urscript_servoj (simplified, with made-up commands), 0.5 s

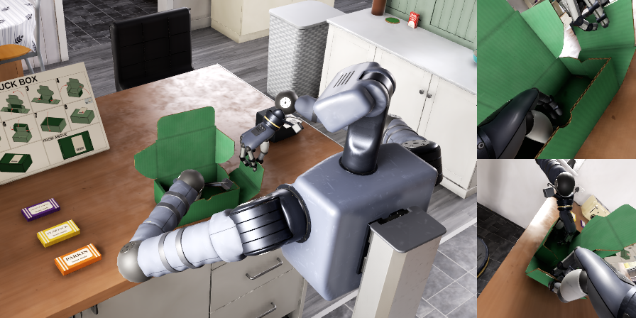R joints 67 37 -69 82 98 -67 -48, 563 -114 1040, -1 2 -100, 10 99 1, 0, tips 15 34 124, 25 46 124, 2 48 123, -10 40 57, -22 41 52. L joints 45 36 -63 100 31 -55 36, 577 91 960, 13 -6 -99, -89 43 -14, 15, tips 15 -32 124, 24 -62 125, 6 -62 125, -10 -40 66, -21 -39 59. Torso joints 820. Base. Camera -671 803 2129, 67 -47 -57, -54 -84 6
right: servoj([1.1618, 0.6499, -1.1980, 1.4314, 1.7175, -1.1729, -0.8395])
right: rq_move(255)
right: set_thumb([0.015, 0.034, 0.124])
right: set_index([0.025, 0.046, 0.124])
right: set_middle([0.002, 0.048, 0.123])
right: set_ring([-0.010, 0.040, 0.057])
right: set_little([-0.022, 0.041, 0.052])
left: servoj([0.7909, 0.6230, -1.0975, 1.7425, 0.5334, -0.9546, 0.6305])
left: rq_move(214)
left: set_thumb([0.015, -0.032, 0.124])
left: set_index([0.024, -0.062, 0.125])
left: set_middle([0.006, -0.062, 0.125])
left: set_ring([-0.010, -0.040, 0.066])
left: set_little([-0.021, -0.039, 0.059])
set_torso([0.820])
set_base([0.000, 0.000, 0.0000])

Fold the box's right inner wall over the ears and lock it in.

right: servoj([1.2427, 0.5034, -1.3543, 1.3505, 1.5624, -1.2306, -0.7034])
right: set_thumb([0.016, 0.062, 0.113])
right: set_index([0.019, 0.035, 0.119])
right: set_middle([0.005, 0.042, 0.120])
right: set_ring([-0.010, 0.042, 0.056])
right: set_little([-0.022, 0.042, 0.051])
left: servoj([0.7774, 0.6138, -1.1044, 1.7210, 0.5190, -0.9356, 0.6339])
left: rq_move(206)
left: set_thumb([0.020, -0.028, 0.125])
left: set_middle([0.006, -0.062, 0.126])
left: set_ring([-0.010, -0.041, 0.065])
set_torso([0.818])
set_base([0.000, 0.000, 0.0001])
